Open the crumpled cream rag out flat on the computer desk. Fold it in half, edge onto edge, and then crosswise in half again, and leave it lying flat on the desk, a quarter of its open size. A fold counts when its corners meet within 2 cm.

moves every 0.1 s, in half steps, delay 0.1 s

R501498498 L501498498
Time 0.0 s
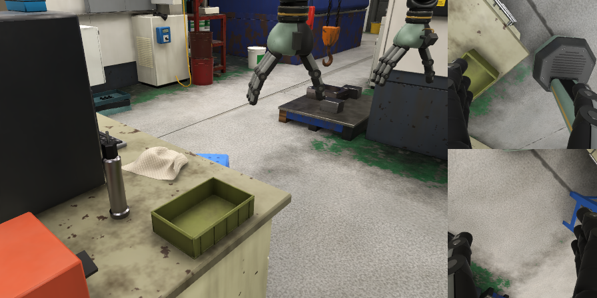C526 R627557483500600499400500493126t500425645i523574647m500574647r477574647e694456469 L534551426501600499600499506126t500576645i523426647m500426647r477426647e493450373

Li500498499r500498499
L502498497i500490495r500490495
Li500486493r500486493
Li500480489r500480489
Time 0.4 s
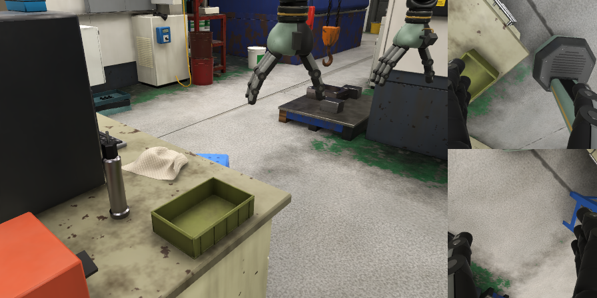C526 R626557483500600499400500493126t500425645i523574647m500574647r477574647e694456469 L534551426501600499600499506126t500576645i523421644m500426647r477421644e493450373

Li500485491r500485491
Li500487491r500487491
Li500491493r500491493
hold
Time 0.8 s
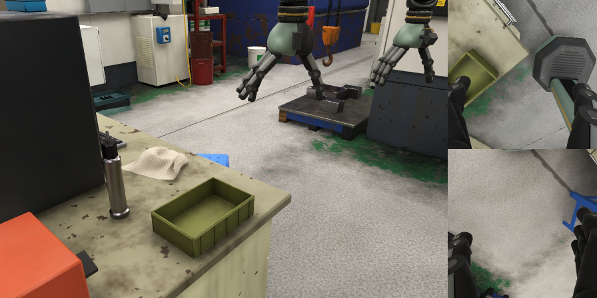C526 R627557483500600499400500493126t500425645i523574647m500574647r477574647e694456469 L534551426501600499600499506126t500576645i523402633m500426647r477402633e493450373

hold
L494496501500496500500t500496500m500504500
L485492503500488500500t500493500m500507500
L471486508502478501500t500490500m500510500
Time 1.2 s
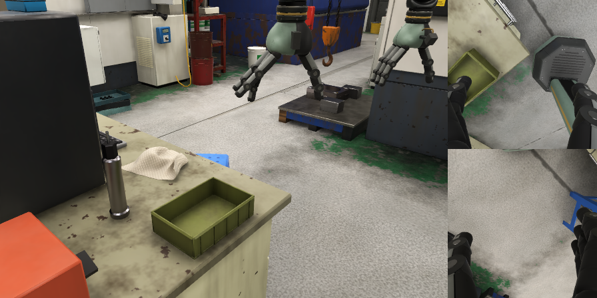C526 R627557483500600499400500493126t500425645i523574647m500574647r477574647e694456469 L533551426501600499600499508126t500573645i523398630m500429647r477398630e493450373

L459480511502470501500t500489500m500510500
L453478511500466500500t500491500m500511500
L448476515500464500500t500492500m500511500
L448476515502462501500t500494500m500511500
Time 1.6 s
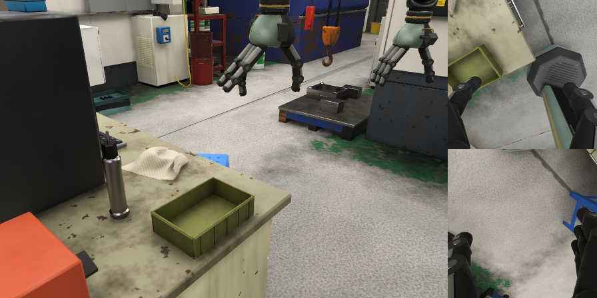C526 R627557483500600499400500493126t500425645i523574647m500574647r477574647e694456470 L524547429501600499595499530103t500562646i523398630m500442647r477398630e495444369

L448476515502462501500t500494500m500511500
L449478513500464500500t500494499m500511500
L448478515500464500500t500493499m500511500
L446478516500464503500t500492499m500511500
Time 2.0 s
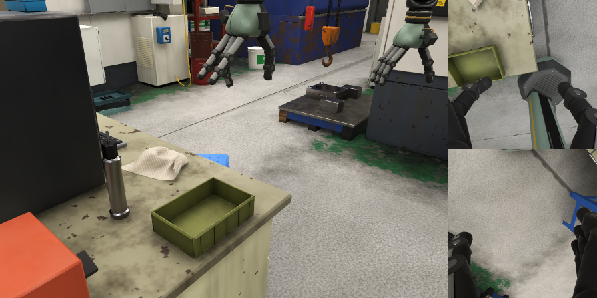C526 R627557483500600499400500493126t500425645i523574647m500574647r477574647e694456469 L512543432501600500583499556082t500555645i523398630m500455647r477398630e497440366

L446480516500462503500t500491500m500512500
L449482516502464501500t500491500m500512500
L448484515500464500500t500491500m500512500
L448484515500462500500t500491500m500506500e502488520
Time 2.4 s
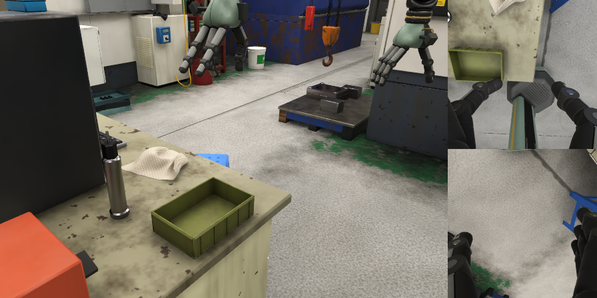C526 R627557483500600499400500493126t500425645i523574647m500574647r477574647e694456469 L500539436500600500564500576060t500546645i523398630m500468647r477398630e497440367

L449486516500464500500t500491500m500506500e504486524
L448486518502464501500t500490500e500496523
L448488518502462501500t500489500e502494527
L448488518502462501500t500488500e504490531
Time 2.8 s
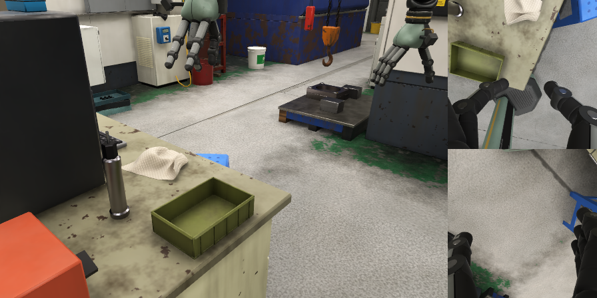C526 R627557483500600499400500493126t500425645i523574647m500574647r477574647e694456469 L488537440501600500541500591043t500536645i523398630m500475647r477398630e497438370

L448488518500464500500t500493499i500501500m500511497r500501500
L450488519500464500500t500499500i500500499m500500499r500500499
L447490519502462501500t500498500m500498500
L448492518502462501500t500498500i500496496r500496496e500502538
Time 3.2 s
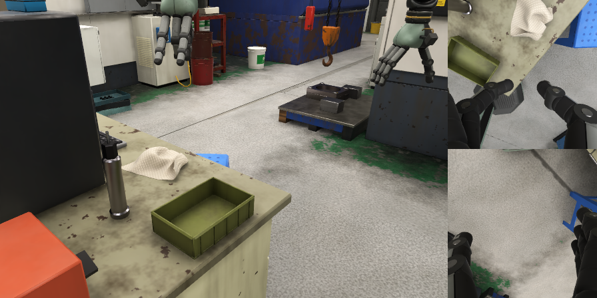C526 R627557483500600499400500493126t500425645i523574647m500574647r477574647e694456469 L477535445501600500514500599031t500528645i523401632m500480646r477401632e497438376

L448490518502464501500t500497500i500496496r500496496e506490548
L448488518499464502500
L450488519500464500500
L447490519502464501500
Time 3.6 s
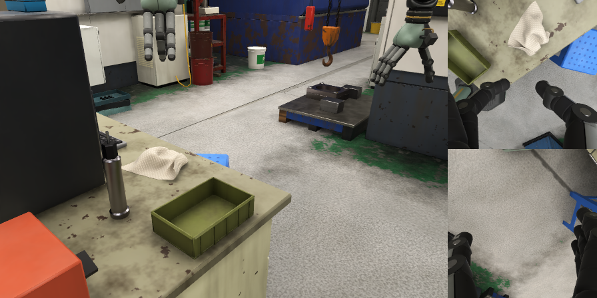C526 R627557483500600499400500493126t500425645i523574647m500574647r477574647e694456469 L464533449500600500486501599032t500526645i523402633m500476646r477402633e498437384

L445490518502464501500i500496496r500496496
R502498497 L451490517502466501500
L459490516502470501500
L471492511500478500500i500496496r500496496
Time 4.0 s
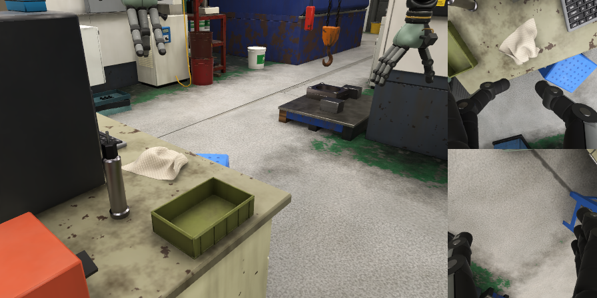C526 R627557483500600499400500493126t500425645i523574647m500574647r477574647e694456469 L453531453500600500461500592032t500526645i523402633m500476646r477402633e499439394

L482494504499486502500
L493496499500494503500
L500496497502498501500
Li500494494r500496496
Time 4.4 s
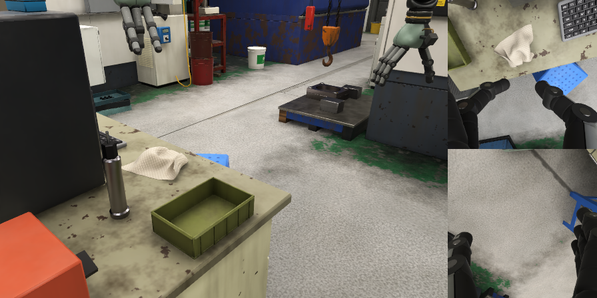C526 R627557483500600499400500493126t500425645i523574647m500574647r477574647e694456469 L449531455500600500453500588032t500526645i523402633m500476646r477402633e500440400

hold
Li500496496
Li500496496
Lr500496496
L505496494i500496496
hold
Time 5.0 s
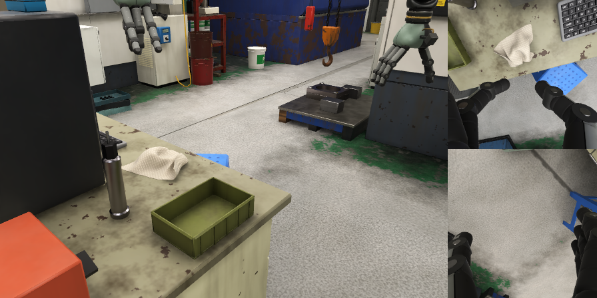C526 R627557483500600499400500493126t500425645i523574647m500574647r477574647e694456469 L449531455500600500453500588032t500526645i523402633m500476646r477402634e500440400

hold
hold
R501502498 L504498498i500496496r500496496
R501508498e496510499 L504504498e501512508
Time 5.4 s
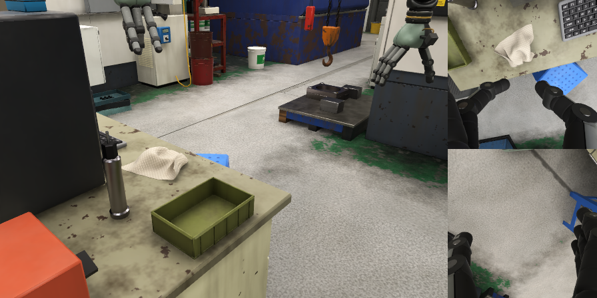C526 R627557483500600499400500493126t500425645i523574647m500574647r477574647e694456469 L449531454500600500453500588032t500526645i523402633m500476646r477403634e500439399

R502518497e497520500 L502516497e501522508
R502526497e497532500 L502528497e501532508
R503536500e497540500 L502536497i500494494r500496497e501540508
R503546500e494548501 L502546497e499548507
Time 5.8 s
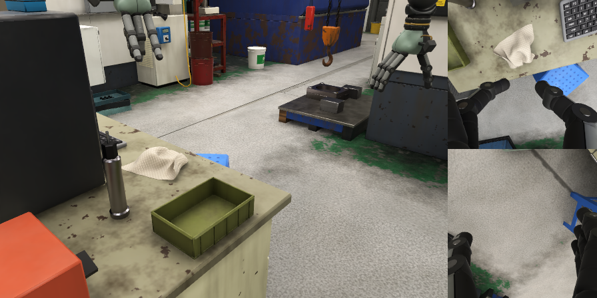C526 R627562483500600499400500493126t500425645i523574647m500574647r477574647e694460470 L449536454500600500453500588032t500526645i523402633m500476646r477403634e500443399

R501548498e494546501 L502546497i500496496e499546507
R501546498e494546501 L502542497i500496496r500496496e501544508
R502540497e497544500 L504538498e502544507
R502544497e497546500 L504542498i500496496r500496497e501548508
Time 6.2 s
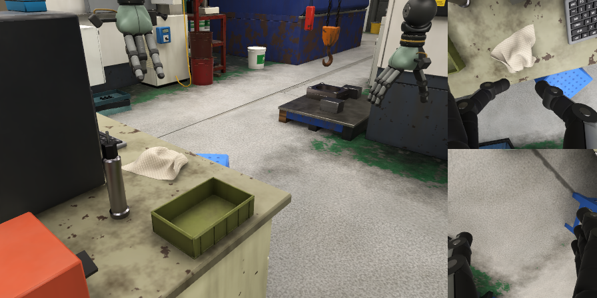C526 R627573483500600499400500493126t500425645i523574647m500574647r477574647e694470470 L449546454500600500453500588032t500526645i523402633m500476646r477400632e499453399

R501540498e497544500 L502538497r500498498e501546508
R501538498e497542500 L502538497r500496497e502544507
R501542498e497546500 L502542497e501546508
R504542498e497546500 L502540497i500496496r500499499e501546508
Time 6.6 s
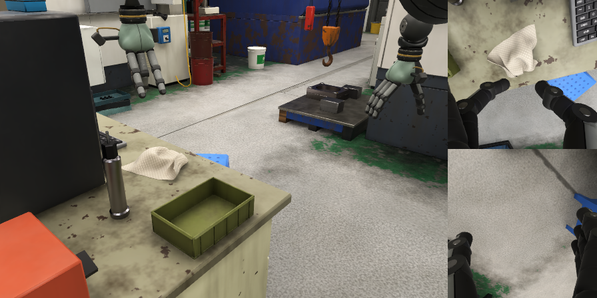C526 R627582483500600499400500493126t500425645i523574647m500574647r477574647e694479470 L449556454500600500453500588032t500526645i523402633m500476646r477397629e499462399

R501540498e497544500 L502538497e501544508
R501540498e496544499 L504538498r500499499e502544507
R501544498e496546499 L504542498e501548508
R502546497e497546500 L502544497i500496496e501548508
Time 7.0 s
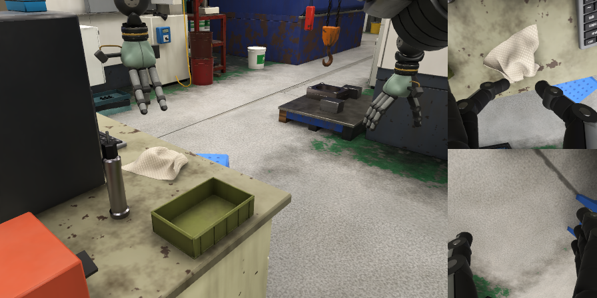C526 R627591483500600499400500493126t500425645i523574647m500574647r477574647e694489470 L449565454500600500453500588032t500526645i523402633m500476646r477399631e500472399

R501544498e497546500 L502544497e499548507
R501538498e497542500 L502536497e502544507
R501538498e497542500 L502538497e502544507
R502542497e497546500 L502540497i500496496e501546508
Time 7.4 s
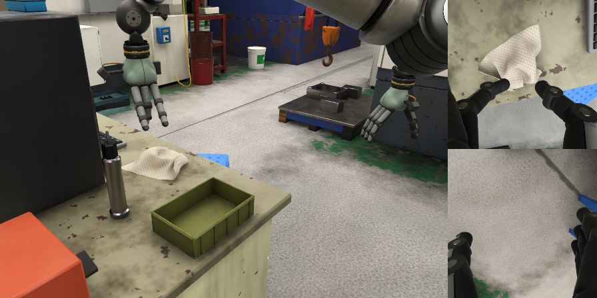C526 R627601483500600499400500493126t500425645i523574647m500574647r477574647e694498470 L449575454500600500453500588032t500526645i523402634m500476646r477399631e499482399

R503538500e497544500 L502538497e501544508
R503530500e498536499 L501528498e504540508
R501518498e498526499 L503518500e504528508
R502508497 L502506497i500496496e502514507
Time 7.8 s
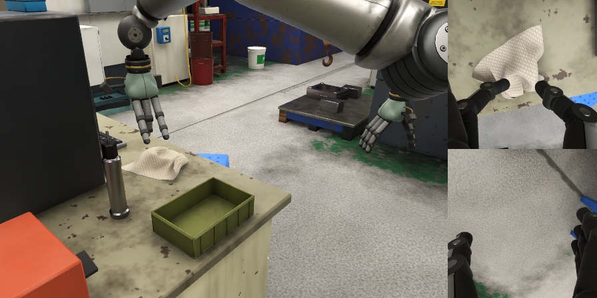C526 R627609483500600499400500493126t500425645i523574647m500574647r477574647e694507470 L449582454500600500453500588032t500526645i523403634m500476646r477399631e500490399

hold
hold
hold
Li500496497
hold
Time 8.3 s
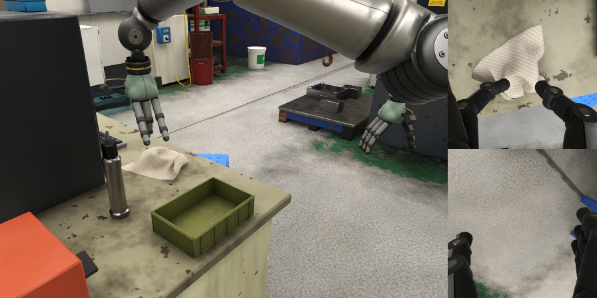C526 R627609483500600499400500493126t500425645i523574647m500574647r477574647e694509469 L449583454500600500453500588032t500526645i523403634m500476646r477399631e500492399

L497516495498500503500
L489538491495502509500i500496496
L482558491495504513500
L479564491493504515500i500496497
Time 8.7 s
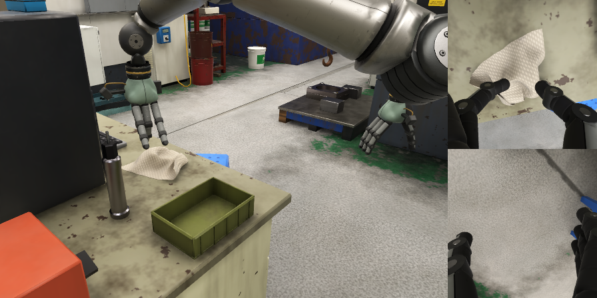C526 R627609483500600499400500493126t500425645i523574647m500574647r477574647e694509469 L448587453497600498453500588032t500526645i523400632m500476646r477399631e500493400

L486556492493502512500i500498498
L492544494494502511500i500496497
R501498498 L498536496497502510500
L500532497498500509500i500499499
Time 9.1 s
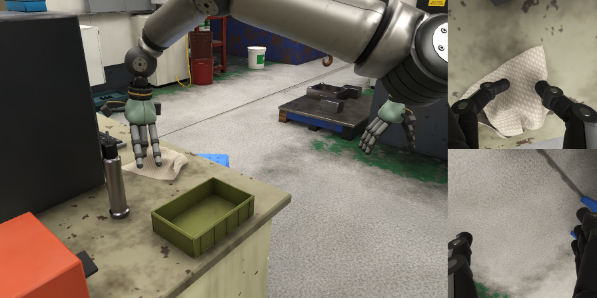C526 R627609483500600499400500493126t500425645i523574647m500574647r477574647e694509469 L444600452488599493455501589032t500526645i523398630m500476646r477399631e499498403

L501522496
Li500499499
hold
hold
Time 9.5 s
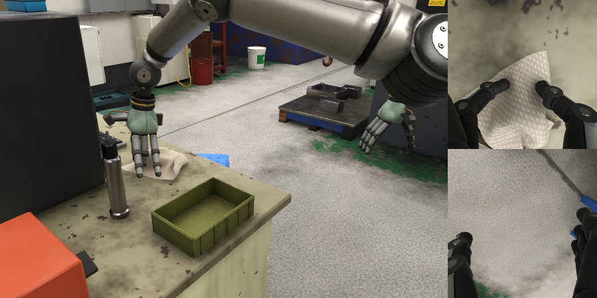C526 R627609483500600499400500493126t500425645i523574647m500574647r477574647e694509469 L443605451484598492455500589032t500526645i523399631m500476646r477399631e498500404

hold
L501500498
L501504498
L501506498
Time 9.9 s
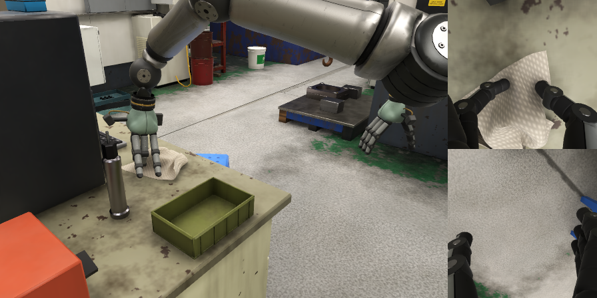C526 R627609483500600499400500493126t500425645i523574647m500574647r477574647e694509469 L443605452484598492455500589032t500526645i523399631m500476646r477399631e498500404

L502506497
hold
hold
hold
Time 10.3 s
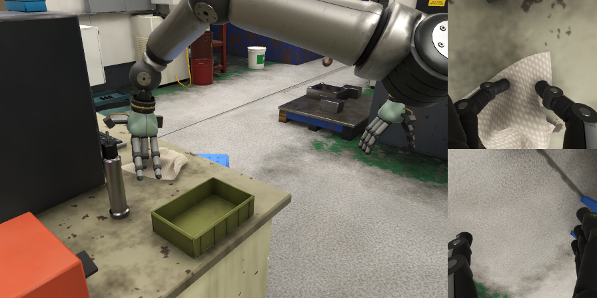C526 R627609483500600499400500493126t500425645i523574647m500574647r477574647e694509469 L443606451484598492455500589032t500526645i523399631m500476646r477399631e498501404

L503498500
L503502500
L501504498
L502506497
hold
